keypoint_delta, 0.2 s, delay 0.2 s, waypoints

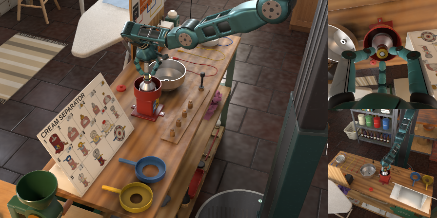R -58 1075 1492, 0 100 0, -87 0 -49, 39, tips 0 -28 152, 24 14 153, -24 14 153. Base. Camera 1290, 1 65 76, 100 -1 0

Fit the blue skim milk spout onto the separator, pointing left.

R503492454524499549477499452t500473500i523514500m476514500 B500500499
